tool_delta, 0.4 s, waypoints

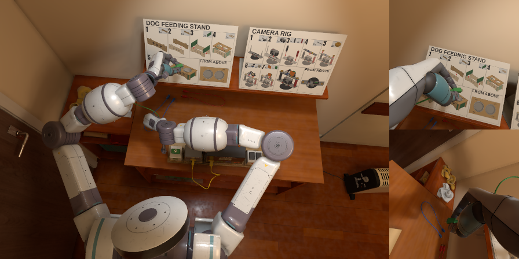R -175 1182 536, 20 82 54, -92 -2 38, 4, tips 22 39 153, 24 72 155, 9 56 79. L -72 911 670, 63 70 33, 33 15 -93, 0, tips 22 -45 152, 24 -73 154, 9 -56 78. Base. Camera 2181, 1 93 38, 100 -1 0

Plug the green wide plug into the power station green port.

R484510388525513544496t502511497i502489496m500499501 L493493532486502530500t504479493i504522491m500500500 B500500500
